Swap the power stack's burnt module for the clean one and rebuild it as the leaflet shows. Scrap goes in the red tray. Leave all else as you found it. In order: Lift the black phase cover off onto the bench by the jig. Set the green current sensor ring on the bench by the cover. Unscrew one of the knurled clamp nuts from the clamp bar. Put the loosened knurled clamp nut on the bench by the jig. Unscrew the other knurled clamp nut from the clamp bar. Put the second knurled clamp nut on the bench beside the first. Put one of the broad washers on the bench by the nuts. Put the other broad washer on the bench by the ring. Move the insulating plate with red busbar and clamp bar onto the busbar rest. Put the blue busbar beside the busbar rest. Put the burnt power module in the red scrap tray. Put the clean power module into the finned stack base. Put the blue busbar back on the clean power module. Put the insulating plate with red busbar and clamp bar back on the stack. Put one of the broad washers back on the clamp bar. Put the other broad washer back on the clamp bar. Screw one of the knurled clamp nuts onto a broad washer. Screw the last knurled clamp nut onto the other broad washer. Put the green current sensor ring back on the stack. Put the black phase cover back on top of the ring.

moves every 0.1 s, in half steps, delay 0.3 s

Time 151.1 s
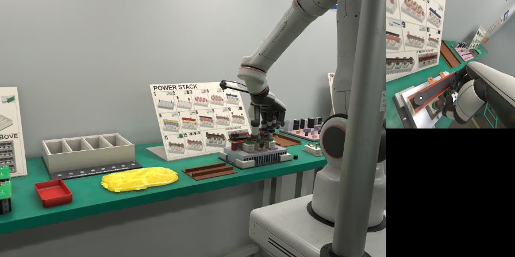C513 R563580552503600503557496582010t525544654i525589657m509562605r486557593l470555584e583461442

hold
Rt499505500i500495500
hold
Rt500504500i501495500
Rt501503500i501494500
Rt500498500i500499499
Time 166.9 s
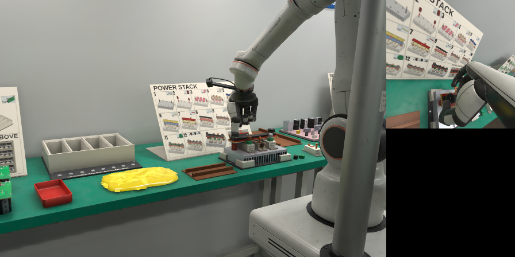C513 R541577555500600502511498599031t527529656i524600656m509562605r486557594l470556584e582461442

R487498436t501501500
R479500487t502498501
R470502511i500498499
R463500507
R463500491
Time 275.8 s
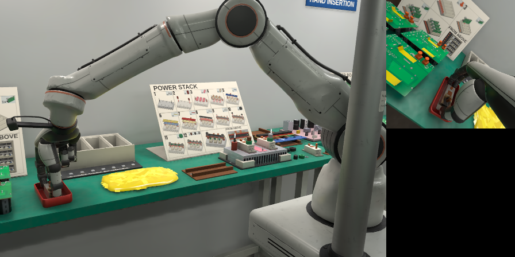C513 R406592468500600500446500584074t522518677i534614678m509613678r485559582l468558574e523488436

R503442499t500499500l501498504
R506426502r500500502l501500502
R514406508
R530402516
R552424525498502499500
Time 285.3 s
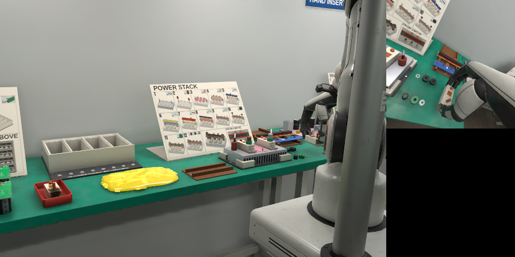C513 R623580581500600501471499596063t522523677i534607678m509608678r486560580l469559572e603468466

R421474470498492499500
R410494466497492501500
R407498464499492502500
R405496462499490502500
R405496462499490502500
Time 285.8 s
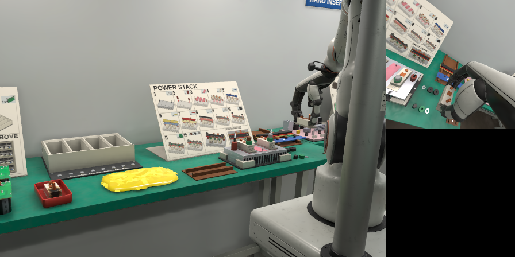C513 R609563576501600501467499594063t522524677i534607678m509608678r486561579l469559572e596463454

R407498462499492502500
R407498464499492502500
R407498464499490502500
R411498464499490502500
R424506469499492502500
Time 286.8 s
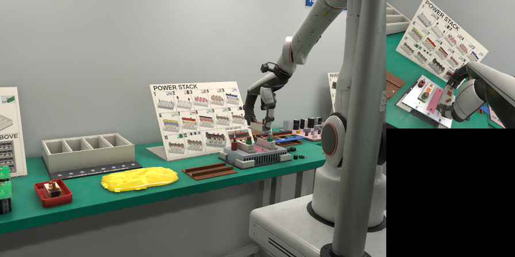C513 R562566558501600500453500588063t522524677i534607678m509608678r486561579l469559572e588460437

R501528498
hold
hold
hold
hold
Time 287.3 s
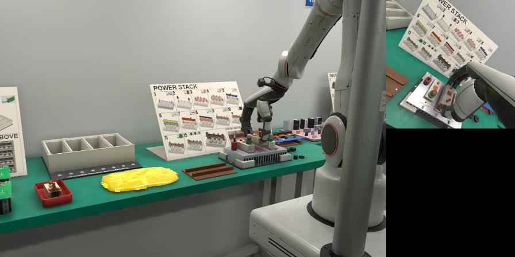C513 R560577557500600500453500588063t522524677i534607678m509608678r486561579l469559572e587460442

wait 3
R502498501
hold
hold
R501498498
Rt502518497m499491498
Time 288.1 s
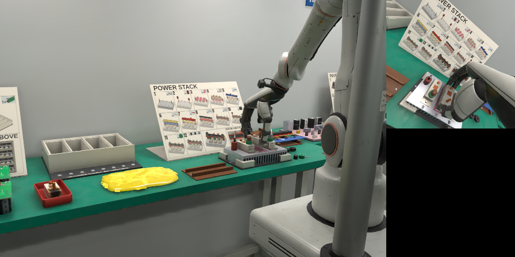C513 R560577557500600500453500588063t522524677i534607678m509608678r486561579l469559572e587460442

hold
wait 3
R500500500
R500504500497500501500
R500508500
R502508501
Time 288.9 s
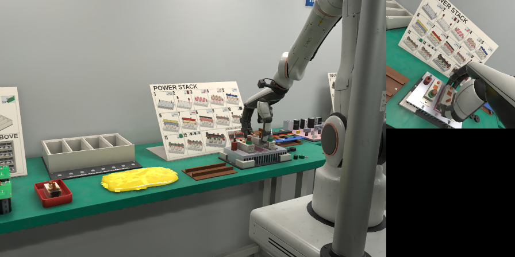C513 R560577557500600500453500588063t522523677i533607678m509607678r486561579l469559572e587460442

R501510498
R501510498
R501510498
R501508498
R501506498
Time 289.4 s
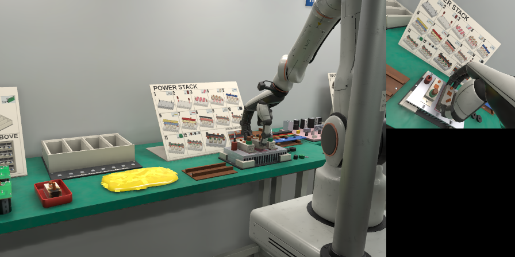C513 R560580557499600499453501588063t522523677i533607678m509607678r486561579l469559572e587461444

hold
hold
R500504500t500509499i500495499m500496499
Rt501500500i500500501m500499500
R501504498t500499500i500501500m500501500
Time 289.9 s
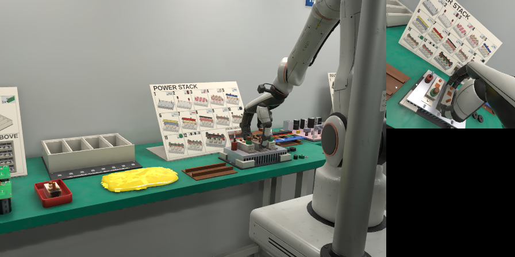C513 R560582557499600499453500588063t522523676i533607678m509607678r486561579l469559572e587461446

R501504498t500499500i500502500m500502500
Rt500499500i500502500m500503500
Rt500498500i500503500m500503500
Rt500495500i500506500m500506500r500498505l501498505
Rt499497500l500498504
Rr500497509l501497508
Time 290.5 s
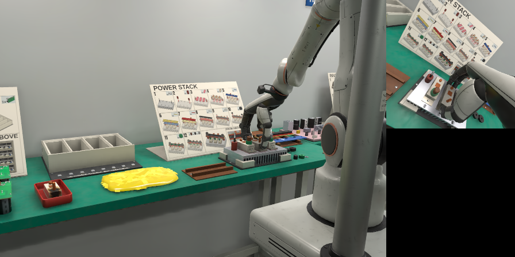C513 R560582557499600499453501588068t522521677i534609678m509610678r486561579l469559572e587461446

R501492498r500499506l501499504
R501478498r500500505
R500462500r500500503l500500502
R500454500r500500503
R502454501l500500502
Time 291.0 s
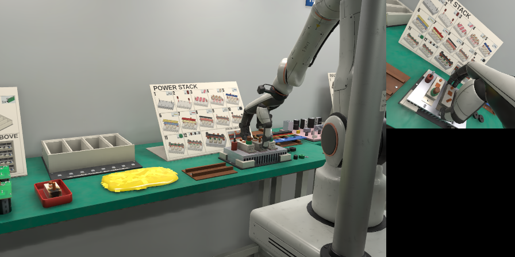C513 R560582557499600499453501588077t521517677i534615678m509615678r486558589l469556580e587461446

R501462498r500499502l501500503
R500474500
Rr500499501
hold
R501500498
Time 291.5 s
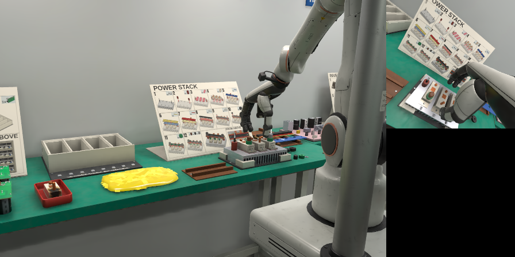C513 R560571557499600499453500588077t521517677i534615678m509616678r486558593l469556583e587460440

hold
Ri500502500
Rt500493501i498509501m499485494
Rt500482501i494520501m498463476
Rt500473499i492525499m499454450
Rt500476498i491521497m501468444
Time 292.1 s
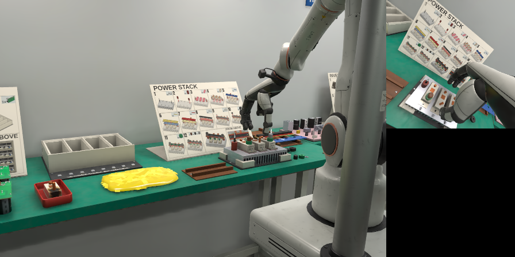C513 R560570557499600499453501588077t521517677i534616678m509616678r486557594l470556584e587460439

Ri494512497m502485463
hold
Rm501499491
hold
R509498504t500509501i499495501
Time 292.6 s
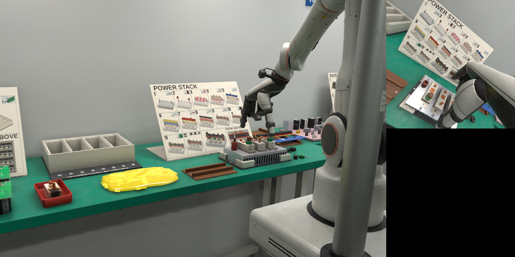C513 R560570557499600499453501588099t521485675i523648677m508563614r486557594l470556584e587460439

R527498518500504500500t500515502i499490502
R549498533500508500500t500515501i500488501
R571500548500510500500t500511500i500493499
R583500557498512499500t500510500
R589500562501512498500t500511500i500494499
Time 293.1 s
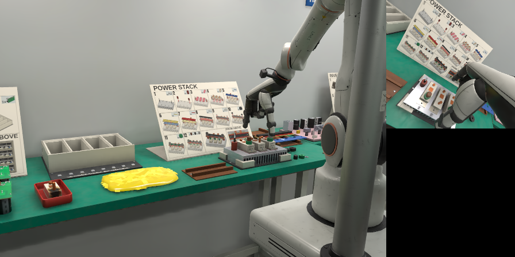C513 R562570559499600499454501589085t521494677i521638679m509562606r486557594l470556584e587460441

R587500563501512498500t500511500i500490500
R588498566501514498500t500510500i500490500
R587498568501514498500t500508499i500489500
R583500568502514496500t500508494i500489496
R578500573503514497500t500509486i500489488
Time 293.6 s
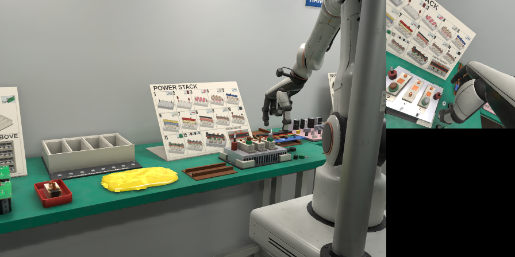C513 R584570575499600498463502593060t521512677i521625678m509562606r486557594l470556584e591463454

R574498578503514497500t501508485i502488480
R561498579503514499500t500503492i501493486
R532498576503512499500t501505491i501497491
R507510572503512497500t501504493i500499497
R484530567503510497500
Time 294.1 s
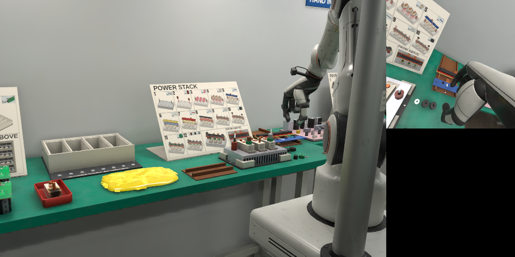C513 R607570595499600497476502597034t522528664i522604665m509562606r486557594l470556584e598470471

R476556553503506497500t501500499
R480578533503504497500
R488584514
R492566503
R496536498t499500500
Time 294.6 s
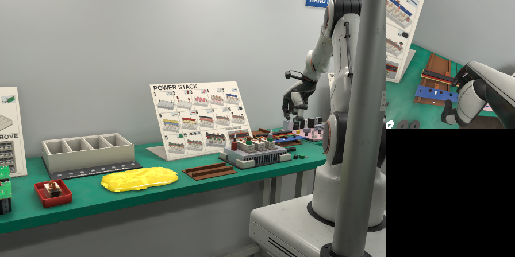C513 R609577613499600497485503599028t523533655i523601656m509562606r486557594l470556584e600481487

R497516497
hold
hold
hold
hold
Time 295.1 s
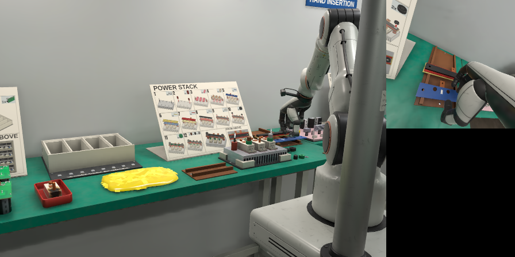C513 R608592616500600498486502599028t523532655i523601656m509562606r486557594l470556584e600486492

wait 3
R499496497
hold
hold
R499498497
hold
hold
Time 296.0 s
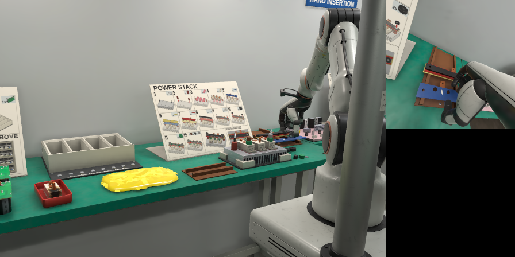C513 R608592616500600498486502599028t523532655i523601656m509562606r486557594l470556584e600486492

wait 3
R500506500
R501516503
R501520503
R500516500
R501516498
R500516496
R499508497
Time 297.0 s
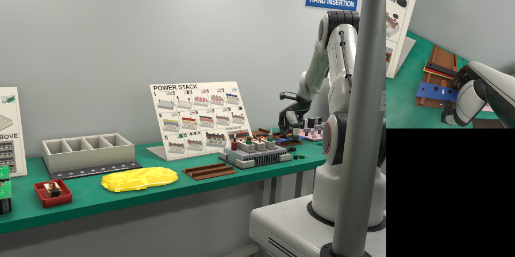C513 R608595617500600498486502599028t523532655i523601656m509562606r486557594l470556584e600487494

hold
hold
Rt501505499i500498500
Rt501507499i500495500
Ri501495500
Rt500499500i500499500
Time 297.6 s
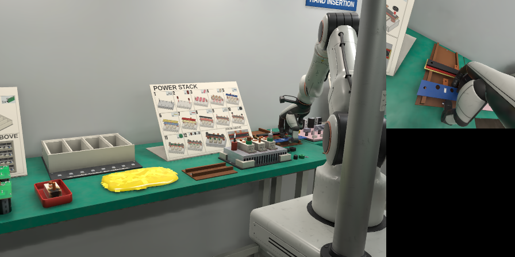C513 R608598617500600498486502599028t523532655i523600656m509562606r486557594l470556584e600488495

Rt500501499i500498499m500500499r500500499
Rt500504499i500496498m500499495r500500496l500500496
Rt501506499i501495498l501500496
Rm500500495r500500496l501501496
Rt501506499i501494499m500500495r500500496l501501496
Rr500500496
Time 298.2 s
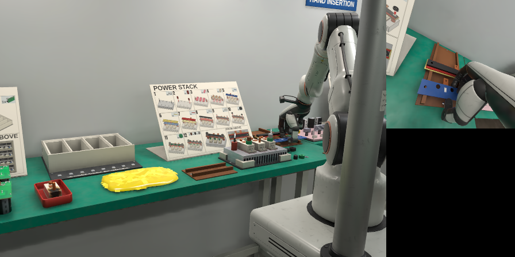C513 R608598617500600498486502599022t523536654i524597656m509561602r486557591l470556582e600488495

Ri501494498m500500496r500501496l500501497
Rm500500496r500501496l500501497
R501494498
R501488498m500501496r499501497l500501497
R501480498
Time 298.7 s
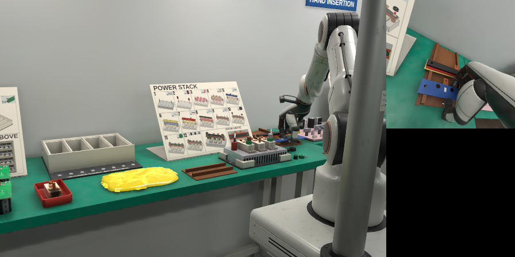C513 R608598617500600498486502599020t524537655i524596656m509562595r486557585l470558576e600488495

R499474497t501506498m500501497r499502498l500501498
R499456497t500503499i500498500m500501499
R500434496i500498500m500500502r500501501l501499502
R503418493t500502500i500498500m500500504r500500502
R506416485t500502500i500497500m500500503
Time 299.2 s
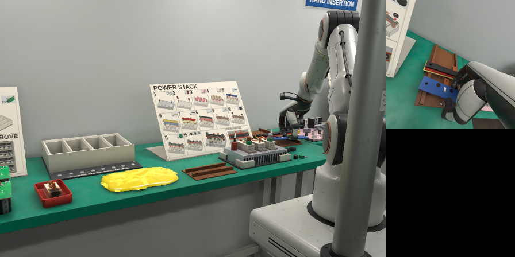C513 R608594616500600498486502599018t524540654i524594655m509563590r486559581l469559573e600487494

R506432481t500500501i500499501m499499513r500498512l501497510
R504466484t500503501i500497501
Ri500496501m500500509
Rt500504500
Rt500503500i501495500
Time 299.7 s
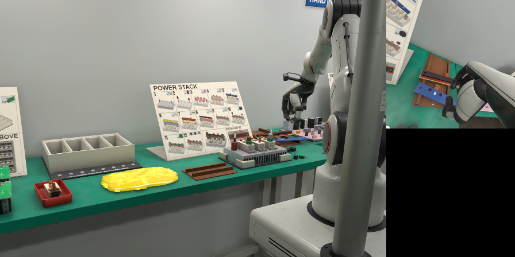C513 R609575613500600499486501599012t524543654i525591656m509561600r486557589l470556580e599480486

Rt500503500i501495500
Rt500503500i501495500
Rt500503500i500495500
Rt500503500i500495500
Rt500504500i500495500
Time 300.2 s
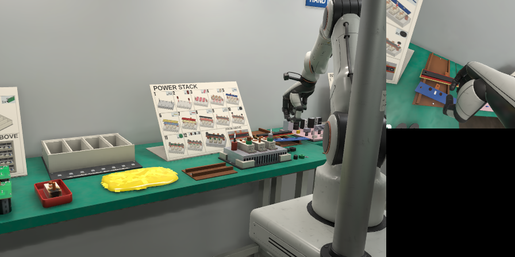C513 R609576613500600498486502599004t524548655i526584657m509562605r486557594l470555584e599480486

Rt500504500i501494500
Rt500504500
R499500497500502500500t500498500i499505499
R497516501500508500500t500491500i498512499
R497534503500516500500t500486500i498517500
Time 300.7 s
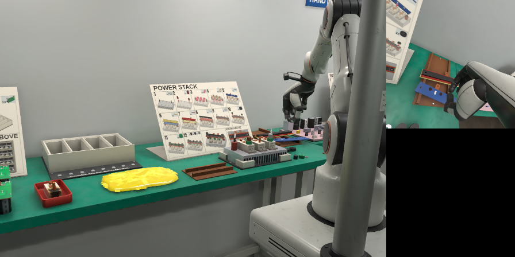C513 R609576613500600498486502599000t524553655i526576657m509562605r486557594l470555584e599480486

R493548506500522500500t499484500i498517500
R493552508503524499500t499486501i498514500
R493550506501522498500
R494536504501516498500t500497500
R497516501503508499500
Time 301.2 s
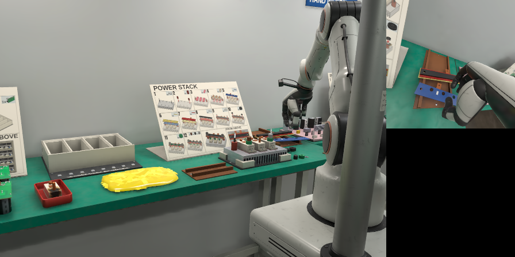C513 R608584615499600498499502600020t524538655i524596657m509562605r486557594l470555584e598482488

Rt500500499
hold
hold
hold
hold
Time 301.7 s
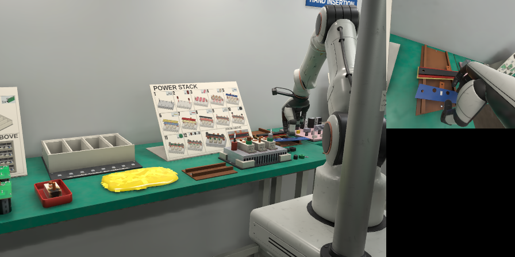C513 R608591616499600498509502600028t524532655i523601657m509562605r486557594l470555584e597484491

hold
R501498498
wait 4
R499512497498502499500
R500524496
R500530496
R502522496
R501512498
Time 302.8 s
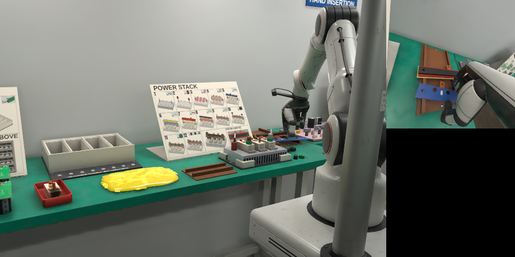C513 R608593616500600497510503599029t523532655i523602657m509562605r486557594l470555584e597484491

hold
hold
hold
R499498497
Rt500505500i500497500
Rt501508500i501495500
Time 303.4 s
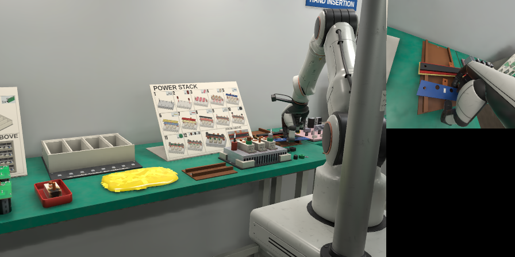C513 R608598616500600497510503599029t523532655i523602657m509562605r486557594l470555584e597486493

Ri501495500
Rt500499500i500499500
Rt500500499i500498499m500500499r500500499
Rt500503498i500496498m500500496r500500496l500501497
Rt500506498i501494498m500499495l501500496
Rm500500495r500500496l501501496
Rt501505499i501494498m500500495r500500496l501501496
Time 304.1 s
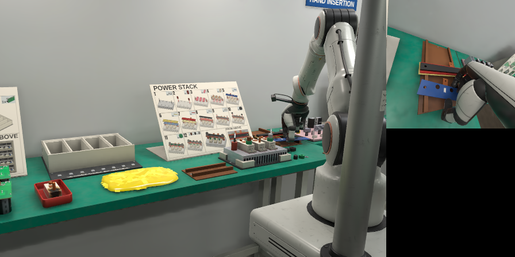C513 R608598616500600497510503599022t524536654i524598656m509562605r486557593l470555584e597486493

Rm500500496r500500496
Rm500500496r500501496l500501497
Rt501504500i500496499m500500496r500501496l500501497
R499494497t501502500i500497500m500501496
R499490497m500501499r499502498l500501499
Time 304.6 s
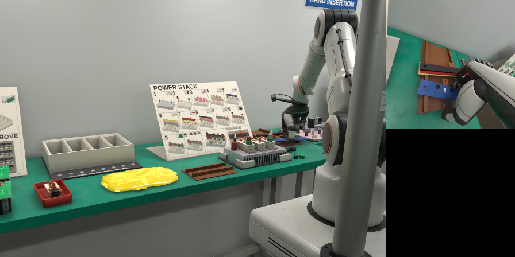C513 R608598616500600497510503599020t523538654i524596656m509562597r486557586l470557578e597486493

R501488498
R501484498t501504499i501497499m500500502r500501501l500500501
R501478498
R499474497l501499501
R499480497i500496499
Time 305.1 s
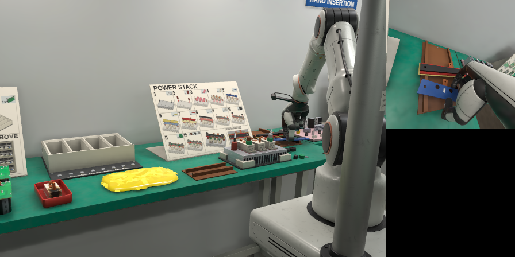C513 R608596616500600497510503599020t524538654i524595656m509563593r486560583l469558575e597486493

hold
R500496500
hold
hold
hold
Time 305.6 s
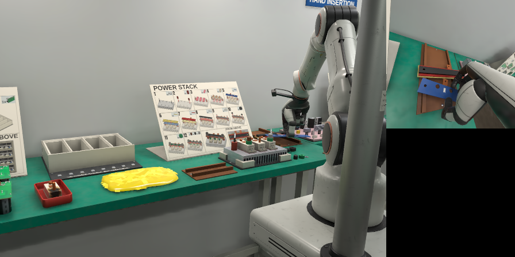C513 R608593616500600497510503599019t524539655i524595657m509563595r486559584l470557576e597484491

R500474496
R500450496
R503426493
R506420485500498500500
R511418474
R515426458500496500500
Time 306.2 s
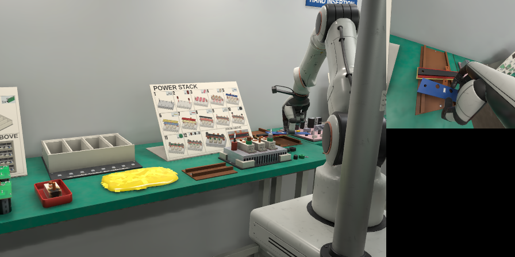C513 R608588616500600498510502599019t524539655i524595657m509563595r486559584l470557576e596483489

R515452446500494500500
R510478437498492499500
R485494429498492499500
R461494426499490497500
R443496432499490497500
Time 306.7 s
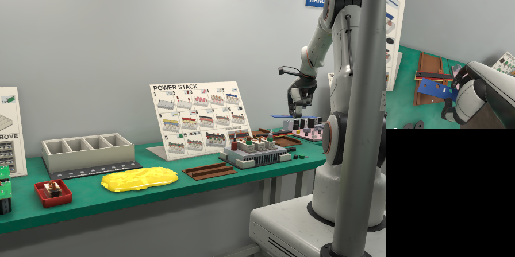C513 R611569607500600499507501600019t524539655i524595657m509563595r486559584l470557576e596474478

R436498440498490499500
R431498442498490499500
R428496443498490499500
R427498445498490499500
R427498447497490501500
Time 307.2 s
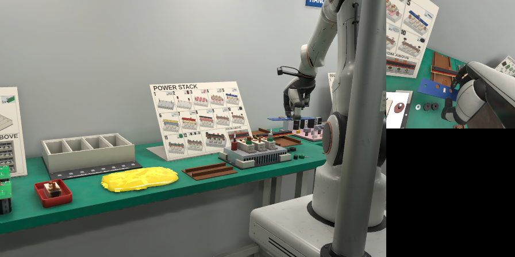C513 R601569589502600500498500600019t524539655i524595657m509563595r486559584l470557576e592466462

R428498449499492502500
R427498451500492500500
R425498450498490499500
R424496452498490499500
R429498456499492502500
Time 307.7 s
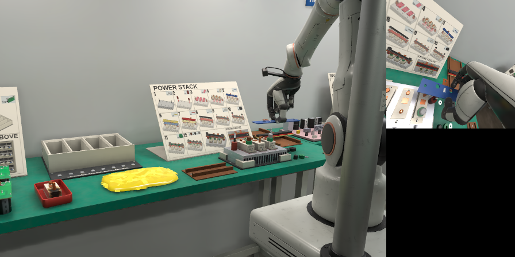C513 R581569575504600500490500599019t524539655i524595657m509563595r486559584l470557576e588461449

R435502458499492502500
R454512470
R477520487
R491516494497498501500
hold
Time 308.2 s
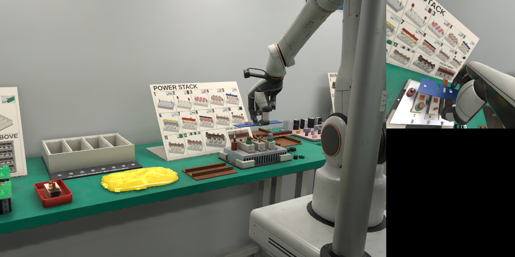C513 R561569562505600501482500598019t525539655i524595657m509563595r486559584l470557576e586460439

hold
hold
hold
hold
hold
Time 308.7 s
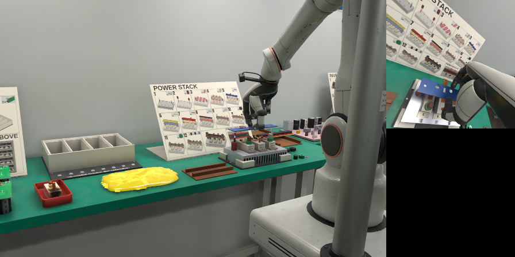C513 R558572560505600500480501598019t525539655i524595657m509563595r486559584l470557576e586460440

R502500501
hold
R503498499
hold
hold
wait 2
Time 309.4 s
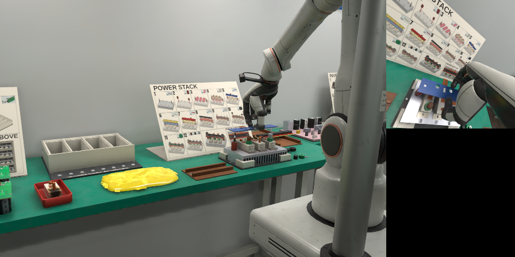C513 R558572561505600500480501598019t525539655i524595657m509563595r486559584l470557576e586460440

hold
R500504500
R499510497
R499510497
R501506498
R501506498
R501506498
hold
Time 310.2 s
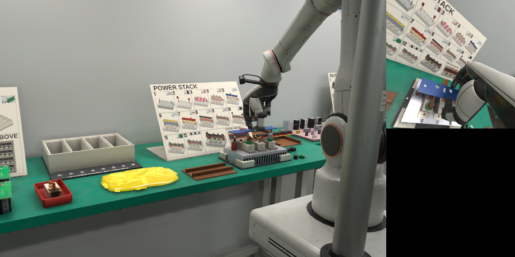C513 R558574561504600500480501598019t525539655i524595657m509563595r486559584l470557576e586460441

hold
hold
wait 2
R503492499
R502486501
R500482500t499504499i501495498m500500501l500500501
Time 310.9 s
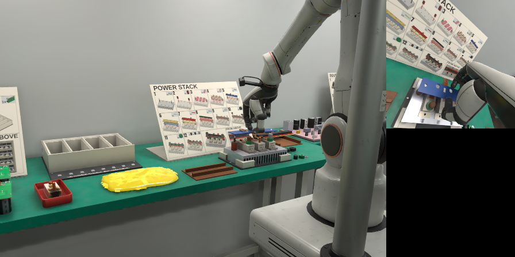C513 R558576561504600500480501598019t525539655i524595657m509563595r486559584l470557576e586460441

R500484500
R501490498
hold
hold
R500496500
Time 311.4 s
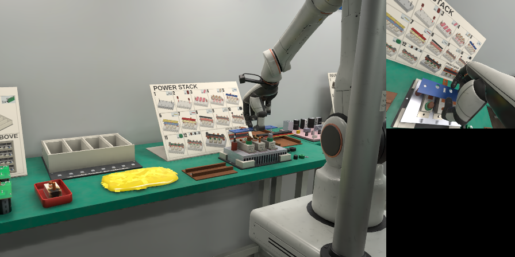C513 R558573561505600500480501598019t524539655i524595657m509563595r486560584l469557577e586460440

hold
hold
hold
R500502500497502497500
R500506500494502493500
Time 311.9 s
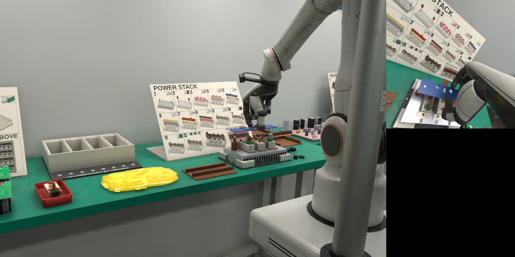C513 R558573561505600500480501598019t524539655i524594657m509563595r486560584l469557577e586460440

R500508500
R501508498499500497500
R501506498
R500504500
hold
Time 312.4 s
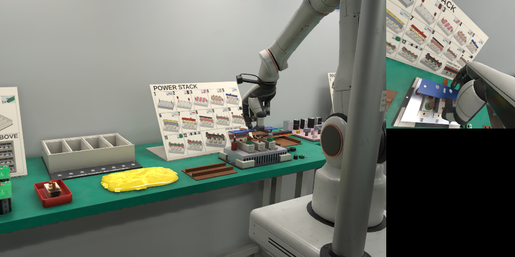C513 R558575561508600497481504598019t524539655i524594657m509563595r486560584l469557577e585460442

R501498498
R501498498
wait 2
R501504498
R501514498
R501522498
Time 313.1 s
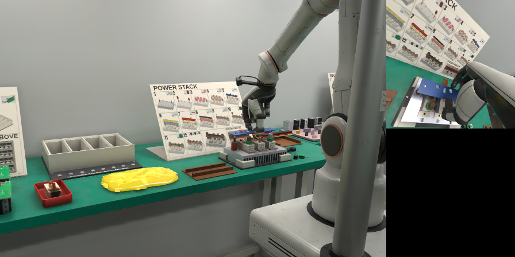C513 R558576561508600497481504598019t524538655i524594657m509563595r486560584l469557577e585461443

R501524498
R501520498
R500514500
R501508498
R503504499
